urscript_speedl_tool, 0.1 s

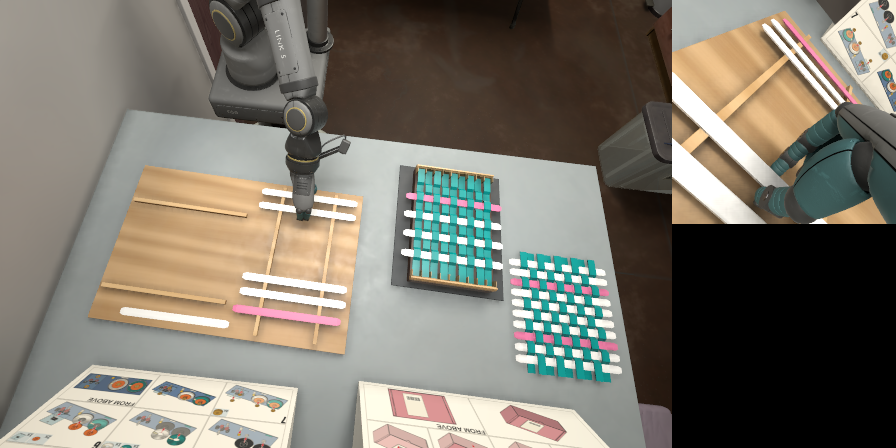R -33 666 262, 0 100 0, -13 0 -99, 5, tips 13 27 105, 13 52 105, 5 36 62. Base. Camera 690, 4 94 33, 100 -5 0

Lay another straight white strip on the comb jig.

speedl(in_tool([0.004, -0.002, -0.018, 0.00, 0.00, 0.00]), a=5)
rq_move(244)
set_thumb([0.000, 0.000, 0.000])
set_index([0.000, 0.000, 0.000])
set_middle([0.000, 0.000, 0.000])
set_base([0.000, 0.000, 0.00])
